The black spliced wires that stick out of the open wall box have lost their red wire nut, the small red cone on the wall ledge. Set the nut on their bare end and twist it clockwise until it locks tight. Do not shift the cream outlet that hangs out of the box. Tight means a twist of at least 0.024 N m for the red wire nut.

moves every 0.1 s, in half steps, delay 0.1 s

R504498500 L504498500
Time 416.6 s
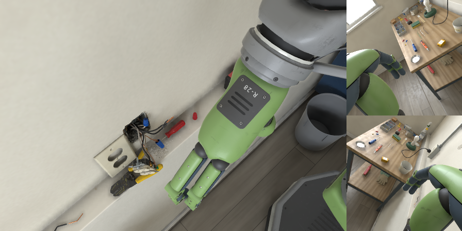C563 R511595282500600500425500434118t515472641i523610644m506610644e611569334 L554596194500600500575500566118t515527641i523390644m506390644e666568200

R504502500 L502502500
R504510500e500512500 L502510500e500512500
R502522500e500526500 L502524500e500526500
R502538500e500542500 L504540498e500542500
R502552500e500552500 L504552500e502552500
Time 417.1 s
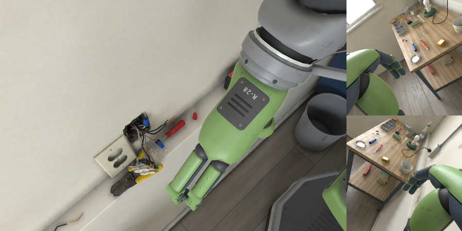C563 R511597282500600500425500434118t515472641i523610644m506610644e612570334 L554598194500600500575500566118t515527641i523390644m506390644e666569200

R504564498e504558502 L504564500e504556498
R504566500e504558502 L502566500e504558498
R504562500e502558502 L502564500e502556498
R502558500e502556500 L502558500e502556500
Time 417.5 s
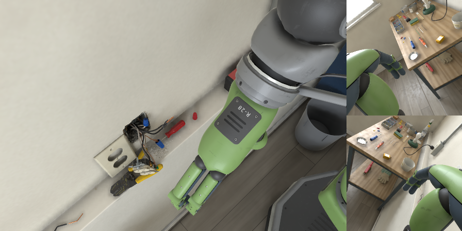C563 R511606282501600500425500434118t515472641i523610644m506610644e612578335 L554607194500600500575500566118t515527641i523390644m506390644e666577200

R502552500e500556500 L504554500e500556500
R502552500e500556500 L504554500e500556500
R504554500e500556500 L504554500e500556500
R504552498e500556500 L502552498e500556500
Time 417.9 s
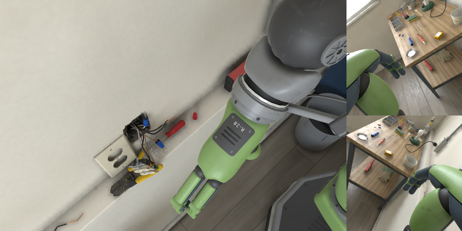C563 R511615282500600500425500434118t515472641i523610644m506610644e612587335 L554617194500600500575500566118t515527641i523390644m506390644e666586200

R502554500e500556500 L502552500e500556500
R502552500e500556500 L502552500e500556500
R502552500e500556500 L504554500e500556500
R502552500e500556500 L504554500e500556500
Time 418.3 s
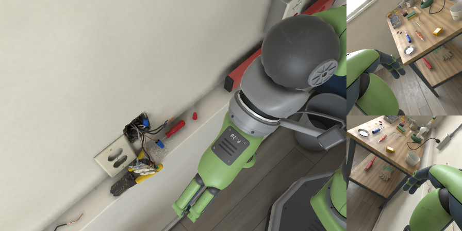C563 R511624282500600500425500434118t515472641i523610644m506610644e612596335 L554625194500600500575500566118t515527641i523390644m506390644e666595200

R504554500e500556500 L504556500e500556500
R504554500e500556500 L502554500e500556500
R504552500e500556500 L502552500e500556500
R502546498e498556498 L502546500e498556502
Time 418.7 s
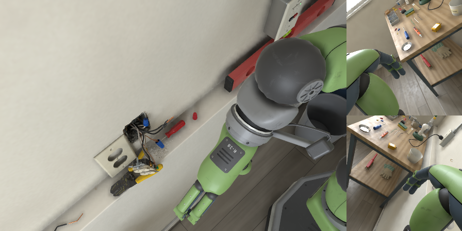C563 R511633282500600500425500434118t515472641i523610644m506610644e612605335 L554634194500600500575500566118t515527641i523390644m506390644e666604200

R502534498e496550498 L502536500e496550502
R502520500e496534498 Le496534502
R502508500
hold
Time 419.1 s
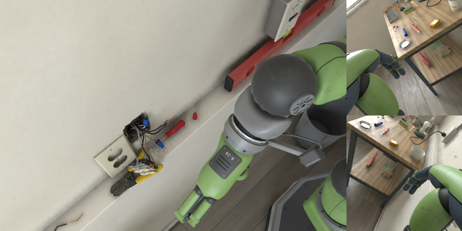C563 R511639282500600500425500434118t515472641i523610644m506610644e611613334 L554641194500600500575500566118t515527641i523390644m506390644e666612200

hold
hold
hold
R506498506500500502500t500502501i500498500m500498500
R510498514500502502500t500507502i500493500m500493500
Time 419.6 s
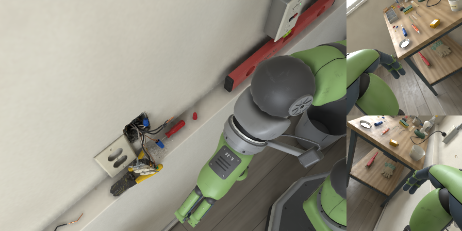C563 R511640282500600500425500434118t515472641i523610644m506610644e611614334 L554641194500600500575500566118t515527641i523390644m506390644e666613200

R511498526500502504500t500511502i500488500m500488500
R513498536500504506500t500510502i500488500m500488500
R513496542500504506500t500508503i500488500m500488500
R515496545498504506500t500510500i500488500m500488500
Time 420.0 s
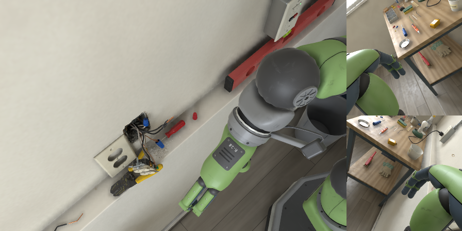C563 R512640286498600500424499435098t515484644i523597644m506597644e614614335 L554641194500600500575500566118t515527641i523390644m506390644e666613200

R515496545498504506500t500508499i500488500m500488500
R512496546500504506500t500504498i500488500m500488500
R510496546500504506500t500505500i500488500m500488500
R508498546500504506500i500488500m500488500
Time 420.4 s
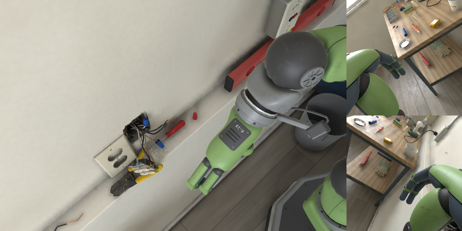C563 R514639294495600499423495436077t515489646i523581644m506582644e620615337 L554641194500600500575500566118t515527641i523390644m506390644e666613200

R508498546500504506500t500509500i500488500m500488500
R508498546500504506500t500507501i500488500m500488500
R506496546500504506500t500511502i500488500m500488500
R506496546500504506500t500511501i500495500m500495500
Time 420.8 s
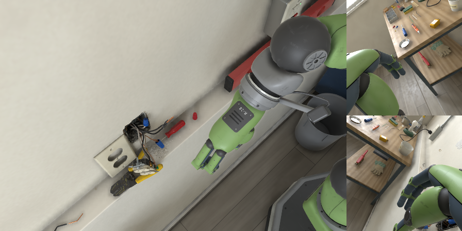C563 R514639301492600499422493438051t515500645i523565644m506566644e624616339 L554641194500600500575500566118t515527641i523390644m506390644e666613200

R505498544500504506500t500511501i500496500m500496500
R504500546500504506500t500511501m500498500
R504500546500504506500t500512501
R502500546498506506500t500503500i500497499m500498499
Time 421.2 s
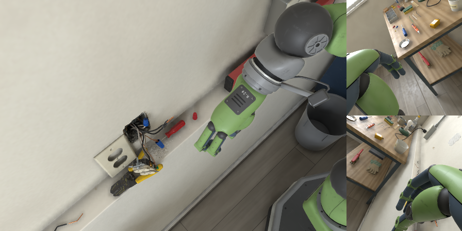C563 R515639308488599499421490440031t515514647i523560644m506560644e627617340 L554641194500600500575500566118t515527641i523390644m506390644e666613200

R503500544t500513501i499491497m500495498
R500500546500504506500t499503500i500501500m501500500
R501500544500504506500t500503500m500501501
R498502546500504506500t500499499
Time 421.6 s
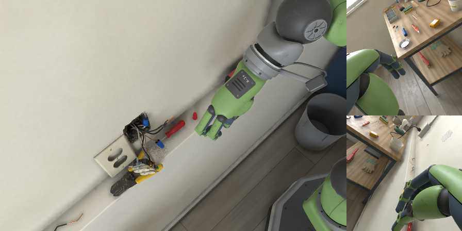C563 R514639316486599498420487442019t515523647i523556643m506558643e630619342 L554641194500600500575500566118t515527641i523390644m506390644e666613200

R499504544500506506500
R498504546500506508500
R497506544500506508500
R497506544500504508500
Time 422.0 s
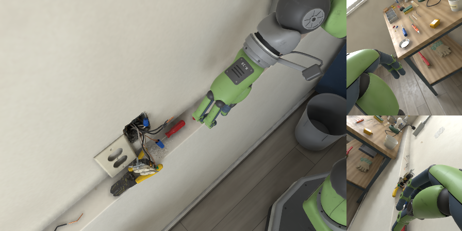C563 R514640323482598498418484444021t515523647i523560644m506559644e632620343 L554641194500600500575500566118t515527641i523390644m506390644e666613200

R493510542498504508500
R493512542498506508500 L502500498
R491514540498506508500
R491516540500506508500
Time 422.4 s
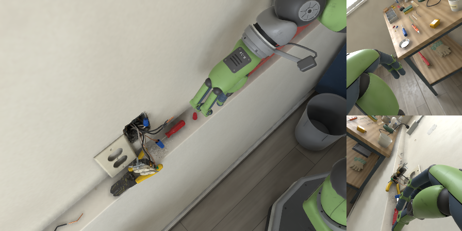C563 R512642330478597498418480447021t515523647i523560644m506559644e633621345 L554641194500600500575500566118t515527641i523390644m506390644e666613200

R489520536500506508500
R487522532
R487522524
R487520518500502502500
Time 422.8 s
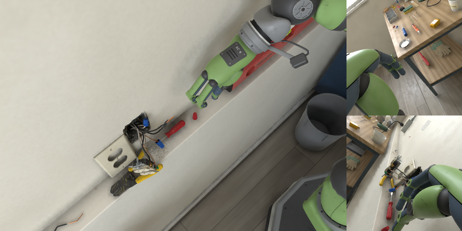C563 R510645335474597498417477449021t515523647i523560644m506559644e635622347 L554641194500600500575500566118t515527641i523390644m506390644e666613200

hold
hold
hold
hold
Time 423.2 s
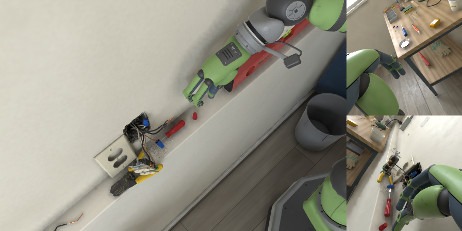C563 R508647337474596498417476450021t515523647i523560644m506559644e634622348 L554641194500600500575500566118t515527641i523390644m506390644e666613200

hold
hold
hold
R504496498
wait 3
R500512500
R500526502
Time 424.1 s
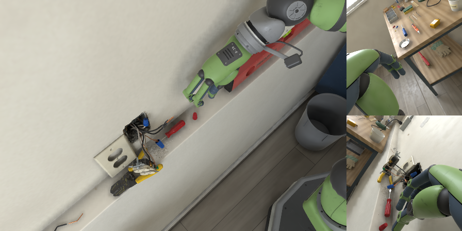C563 R508647337474596498417476450021t515523647i523560644m506559644e634622347 L554641194500600500575500566118t515527641i523390644m506390644e666613200

R496538504e504502500
R494540506
R496530506
hold
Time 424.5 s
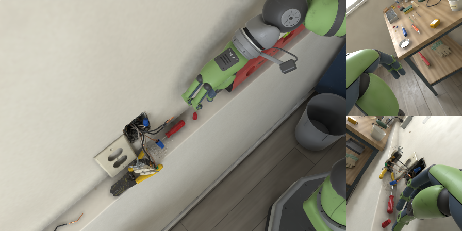C563 R507653338474596498417476450021t515523647i523560644m506559644e635623348 L554641194500600500575500566118t515527641i523390644m506390644e666613200

hold
hold
hold
R494512496502498500500
R486526492
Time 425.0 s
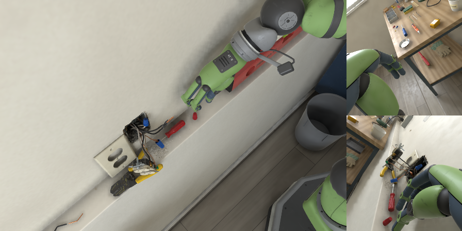C563 R507654338473596498417476450021t515523647i523560644m506559644e635623348 L554641194500600500575500566118t515527641i523390644m506390644e666613200

R478542489
R478550489
R482550491500500502500
R488546496
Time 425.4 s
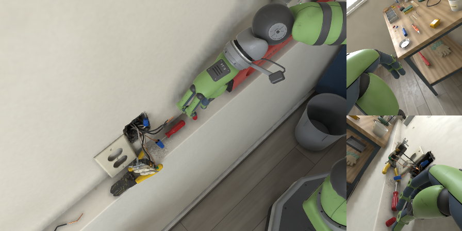C563 R504661337474596499417477449021t515523647i523560644m506559644e632622349 L554641194500600500575500566118t515527641i523390644m506390644e666613200

R494536498
R498528498
R500516498
hold
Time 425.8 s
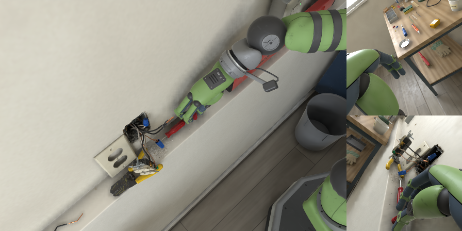C563 R503667336473596498417476449021t515523647i523560644m506559644e632623350 L554641194500600500575500566118t515527641i523390644m506390644e666613200

hold
hold
R502498500t500505500i500495500m500495500
R502494500
Rt500505500i500495500m500495500
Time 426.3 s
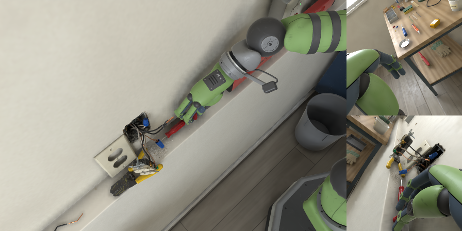C563 R502668336473596498417476449017t515525647i523557644m506556644e632623350 L554641194500600500575500566118t515527641i523390644m506390644e666613200

Rt500504500i500495500m500495500
Rt500504500i500495500m500496500
Rt500504500
Rt500502500i499498499m500499499
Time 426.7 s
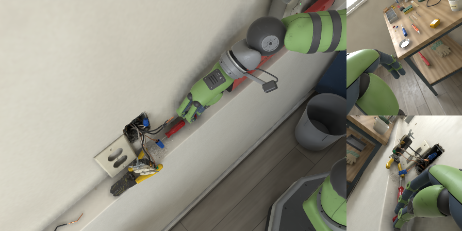C563 R502667337473596498417476449006t515530647i523551644m506551644e632623350 L554641194500600500575500566118t515527641i523390644m506390644e666613200

Rt500503500
R502492498498502502500t500502500
R506480498494502508500t500503500
R508468498485504516500t501504500i500498499
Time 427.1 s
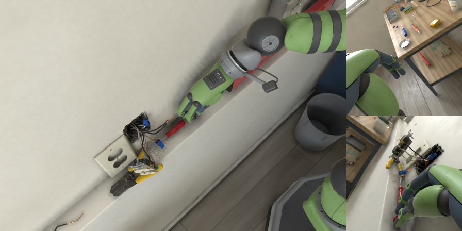C563 R502667336473596498417475450006t515530647i523551644m506550643e632623350 L554641194500600500575500566118t515527641i523390644m506390644e666613200

R510460498479508525500i500497499
R510458498473510533500m500499500
R510456496469512537500t500504500
R508456494467512537500i499497499m500498500
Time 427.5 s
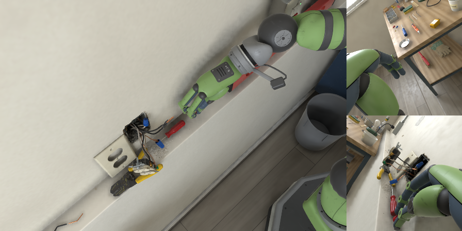C563 R503661336460591489420459457005t515531647i523551644m506550643e638627353 L554641194500600500575500566118t515527641i523390644m506390644e666613200

R506456492467512537500t500505500
R502458490467512537500m500498499
R500460488467510539500
R498462486467510539500
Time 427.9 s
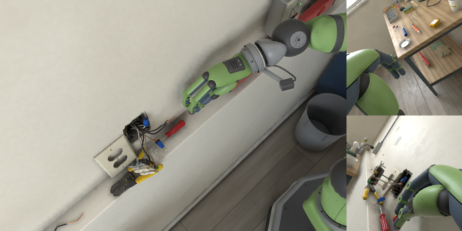C563 R502653334441578477428437471004t515531647i523551644m506550644e646635361 L554641194500600500575500566118t515527641i523390644m506390644e666613200

R496466486467512539500
R494470486467512539500
R495472484469512537500
R493478484469512537500
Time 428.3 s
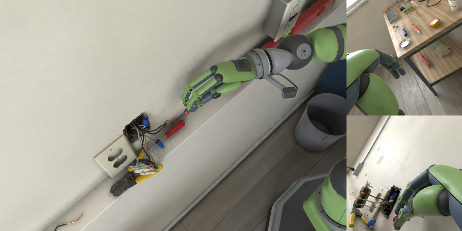C563 R500647331425558469442419489004t515531647i523551644m506550644e648647373 L554641194500600500575500566118t515527641i523390644m506390644e666613200

R491482484469512537500
R491488482469512537500
R491494484469510535500e423608586
R490496486473508531500
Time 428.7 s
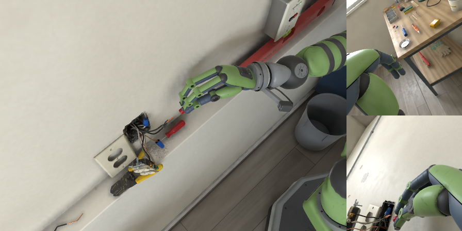C563 R498643329413536466459409507004t515531647i523551644m506550644e642662386 L554641194500600500575500566118t515527641i523390644m506390644e666613200

R490500488479506523500
R492500490487506516500
R496500492494504510500
hold
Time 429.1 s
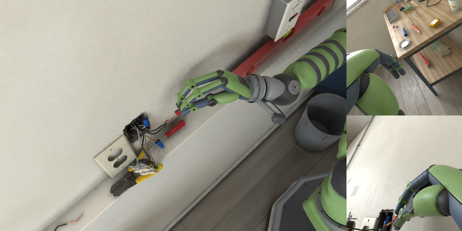C563 R496642327408521466471406518004t515531647i523551644m506550644e631675396 L554641194500600500575500566118t515527641i523390644m506390644e666613200

hold
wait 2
R500498498
R498498496500500498500
R496500494
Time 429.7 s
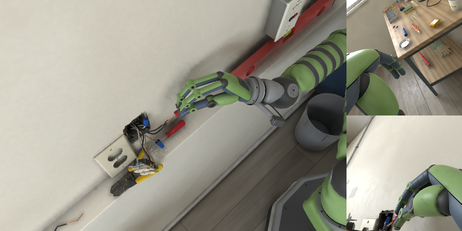C563 R496643327408519466473406519004t515531647i523551644m506550644e629676397 L554641194500600500575500566118t515527641i523390644m506390644e666613200

R494502492t502504500
R492504492
R490504492
R490504492
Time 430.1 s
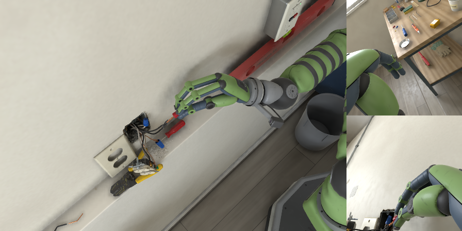C563 R495643326408520466472406519004t515531647i523551644m506550643e628675396 L554641194500600500575500566118t515527641i523390644m506390644e666613200

R490504492
R492504492
R494502494
R496500496t500505500m500499500
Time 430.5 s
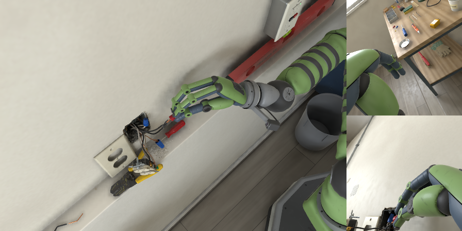C563 R493644325408520466472406519004t516531647i523551644m506550643e626675397 L554641194500600500575500566118t515527641i523390644m506390644e666613200

hold
hold
R500498496488506494500t500506499i500496498
R500498494472512485500t500507499
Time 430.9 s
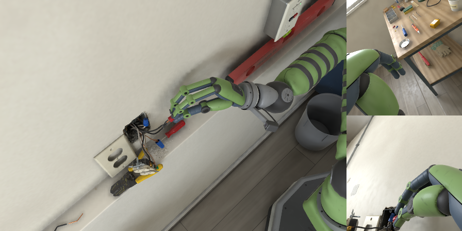C563 R493644324408520466472406519004t515531647i523551644m506550644e625675397 L554641194500600500575500566118t515527641i523390644m506390644e666613200

R500496492451522476500t500508499i499495498e499414460
R500496490433530470500m500498499e490398452
R502496490419538465500t501509500e474392445
R502496490415542465500t502509500e460394441
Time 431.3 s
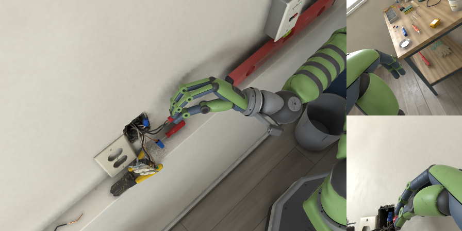C563 R492644324407523471465419547003t514531646i523550643m506550644e625664392 L554641194500600500575500566118t515527641i523390644m506390644e666613200

R500496490415544461500e450400438
R500494492417546457500i499495498m500497498e446408438
R500492492417544453500e442418440
R498490492418544449500e440428442
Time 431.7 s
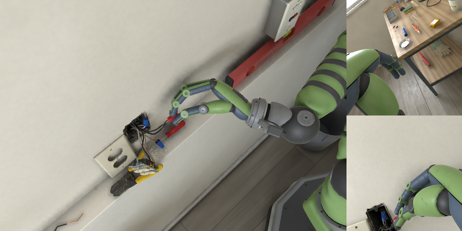C563 R492644324407532480467457584003t514532646i523550643m506549643e619649383 L554641194500600500575500566118t515527641i523390644m506390644e666613200

R498490494418542449500e440436446
R498490494418542449500e442444446
R498490496418542449500e444450448
R498488500420540449500e448456450
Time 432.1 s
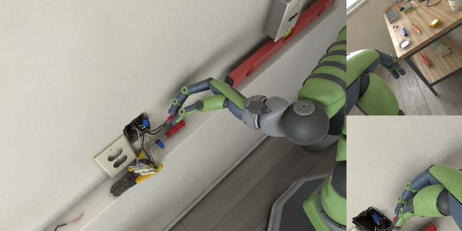C563 R492643323414548483484507598003t515532646i523550643m506549643e610639375 L554641194500600500575500566118t515527641i523390644m506390644e666613200

R498488502420540449500e450462452
R498488504420540449500e453468456
R498490504429536456500
R500492502441530464500
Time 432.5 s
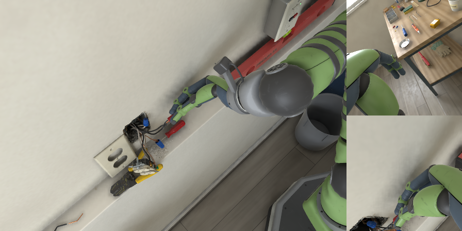C563 R492643323425562476513549586003t515532646i523550643m506549643e602632368 L554641194500600500575500566118t515527641i523390644m506390644e666613200

R500494500463518477500
R502494500t502507500i499496499m500498500
Rt502505500m500499500
R504496500498502500500
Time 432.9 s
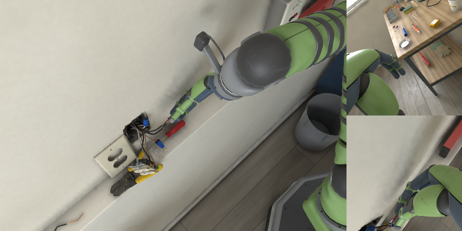C563 R492642323431566470529563572003t515532646i524551644m506550644e598630364 L554641194500600500575500566118t515527641i523390644m506390644e666613200

Rt501504500m500498499
hold
R502498500500500500500
R504496500
R506496502t501506500i499494498m500497499
R508496502
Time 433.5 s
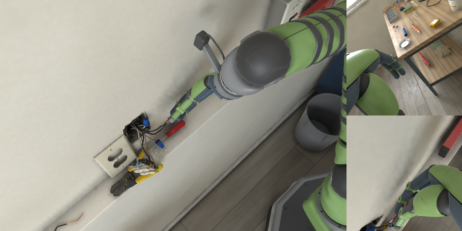C563 R492642323431565470529564571003t515532646i524551644m506550644e598630364 L554641194500600500575500566118t515527641i523390644m506390644e666613200

R508496502
hold
Rt501508499i498494497 L504498500
Rm500497498
Rm500497499
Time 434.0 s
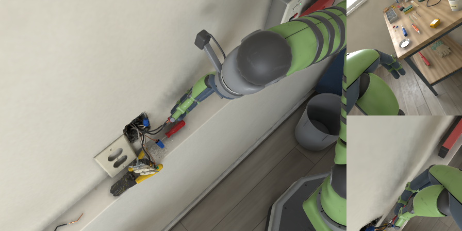C563 R492642324431565470529564571002t515532646i524551644m506549644e598630364 L554641194500600500575500566118t515527641i523390644m506390644e666613200

Rt501505500i499495498m500498499
Rt501503500i499496499m500499500
Rt501502500i499497499
R504496500502500502500t500501500i500499500
R504496500506498504500t499500500i500500499m500500499
R506498498514494508500t500499500i500501499m500501499
R506498498526488515500t500498500i499502499m500502499
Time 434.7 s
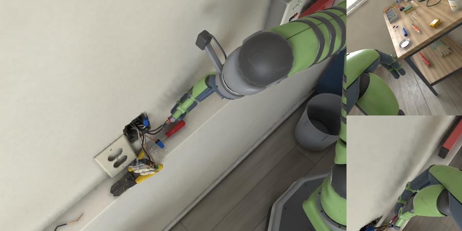C563 R492642324430565471528563573004t515531646i524552644m506549644e598630364 L554641194500600500575500566118t515527641i523390644m506390644e666613200

R504502494545478527500t500497500i500503500m500503500
R502504492561468538500t500494500i500505500m500507500
R502506490575462544500e537526537
R502506492578460549500t500497500i499502500e541532541
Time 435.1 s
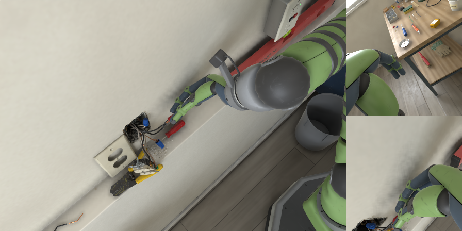C563 R492643324424561477510546588013t515528646i524556644m506555644e601631366 L554641194500600500575500566118t515527641i523390644m506390644e666613200

R504506492580460549500i499500500m500501500e545536543
R506506492580458551500e551542546
R508508494580458551500i500499500e554548548
R508508498580458551500e556554550
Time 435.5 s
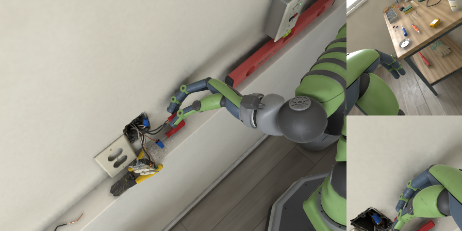C563 R492643323414548483482502598015t516527646i523557644m506557644e608637373 L554641194500600500575500566118t515527641i523390644m506390644e666613200

R508508500580460551500e556560552
R506508500580460551500e554568554
R506506500580458551500e550580556
R506506500582458551500e542596563
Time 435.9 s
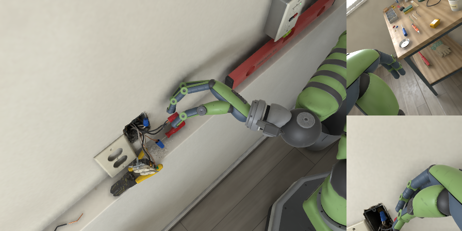C563 R492644323407531480467454583015t516527646i523556644m506557644e617645381 L554641194500600500575500566118t515527641i523390644m506390644e666613200

R506506502582458551500
R506508504580460549500e516638575
R504508504571464544500
R502508506559470536500
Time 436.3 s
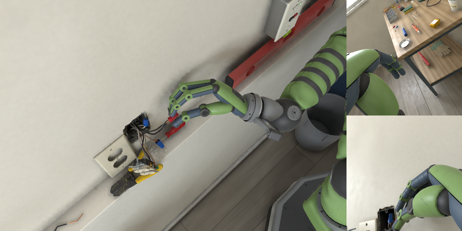C563 R492644323406517469470416546015t516527646i523556644m506557644e623661391 L554641194500600500575500566118t515527641i523390644m506390644e666613200

R500504504539480523500
hold
hold
hold
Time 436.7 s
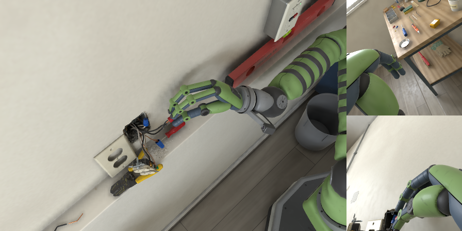C563 R492645323408512462478405523015t516527646i523556644m506557644e622678398 L554641194500600500575500566118t515527641i523390644m506390644e666613200

hold
hold
R502498500500500502500t499505500i500495500m500495500
R502498500498502502500
R502496498486508496500t500505500i500494500m500495500
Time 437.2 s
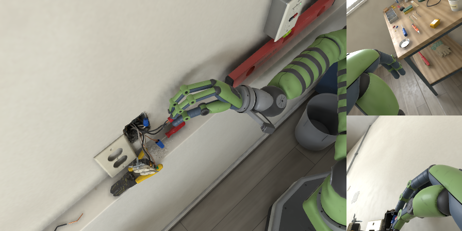C563 R492645323408512462478405523013t515527646i523555644m506556644e622679399 L554641194500600500575500566118t515527641i523390644m506390644e666613200

R502494496472514485500t500501500i500499499m500500499
R504492494453524472500t500504500i499498498m500500499e507394456
R504492492437532462500t501507500i499497498m500499499e504370440
R502492492425538456500t501509500e492364430
